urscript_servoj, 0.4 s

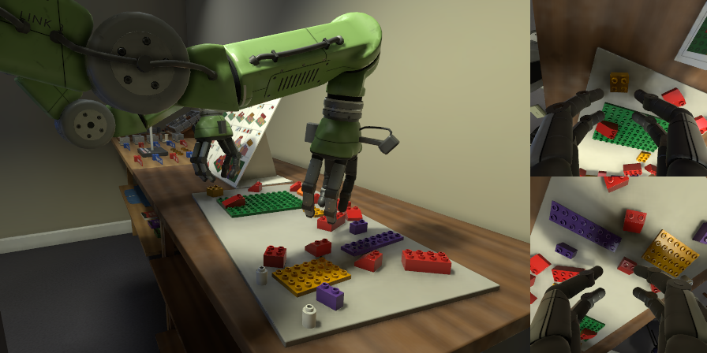R joints -7 -18 80 42 137 135 -80, 483 -117 835, -5 10 -99, -77 -63 -3, 43, tips 18 -29 147, 18 29 147, -18 29 146, -18 -29 147. L joints 17 -25 48 94 120 158 -63, 395 259 817, 5 -13 -99, 95 32 0, 42, tips 18 29 146, 18 -29 146, -18 -29 146, -18 29 146. Torso joints 667. Base. Camera 174 -596 1018, 37 90 -23, 93 -38 0
servoj([-0.1293, -0.3152, 1.3995, 0.7294, 2.3835, 2.3481, -1.4041]) # right
rq_move(169) # right
set_thumb([0.018, -0.029, 0.147]) # right
set_index([0.018, 0.029, 0.147]) # right
set_middle([-0.018, 0.029, 0.146]) # right
set_ring([-0.018, -0.029, 0.147]) # right
servoj([0.3010, -0.4375, 0.8390, 1.6412, 2.0986, 2.7562, -1.0999]) # left
rq_move(171) # left
set_thumb([0.018, 0.029, 0.146]) # left
set_index([0.018, -0.029, 0.146]) # left
set_middle([-0.018, -0.029, 0.146]) # left
set_ring([-0.018, 0.029, 0.146]) # left
set_torso([0.667])
set_base([0.000, 0.000, 0.0000])

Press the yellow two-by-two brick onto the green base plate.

servoj([0.0229, -0.2087, 1.3037, 0.6816, 2.4057, 2.3271, -1.3500]) # right
set_thumb([0.018, -0.030, 0.147]) # right
set_index([0.018, 0.029, 0.146]) # right
servoj([0.3016, -0.4396, 0.8406, 1.6419, 2.0977, 2.7565, -1.1011]) # left
rq_move(170) # left
set_base([0.000, 0.000, 0.0001])
